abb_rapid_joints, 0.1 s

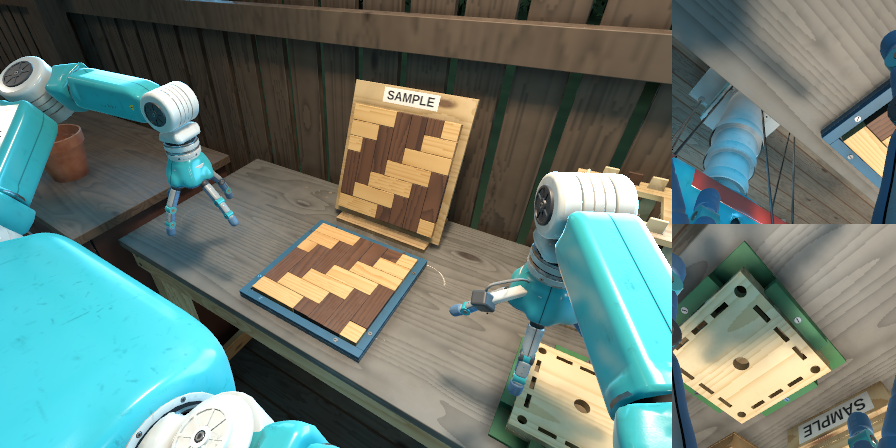R joints 104 103 -82 106 111 -99 21, 391 -468 150, 0 0 -100, 100 8 0, 126, tips 0 -73 123, 93 0 111, 0 73 123, -95 0 110. L joints 121 60 -83 116 -59 87 79, 369 139 154, 0 1 -100, 100 -2 0, 126, tips 0 72 123, 94 0 110, 0 -73 123, -96 0 109. Torso joints 293. Base. Camera 4 -444 588, 65 46 -60, 55 -83 -4
T_ROB_R: MoveAbsJ [104.1,102.9,-82.2,105.5,111.0,-98.7,21.1], vmax, fine, tool0;
T_ROB_R: g_MoveTo 126.1;
T_ROB_R: Set_thumb [0.0,-73.1,123.2];
T_ROB_R: Set_index [93.0,0.0,111.4];
T_ROB_R: Set_middle [0.0,72.5,123.1];
T_ROB_R: Set_ring [-95.0,0.0,109.7];
T_ROB_L: MoveAbsJ [120.6,59.7,-82.6,116.0,-59.5,86.5,78.8], vmax, fine, tool0;
T_ROB_L: g_MoveTo 126.1;
T_ROB_L: Set_thumb [0.0,72.2,123.3];
T_ROB_L: Set_index [94.3,0.0,110.3];
T_ROB_L: Set_middle [0.0,-72.8,122.9];
T_ROB_L: Set_ring [-95.5,0.0,108.8];
Set_torso [292.8];
Set_base [0.0,0.0,0.0];

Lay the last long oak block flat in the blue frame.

Stop;
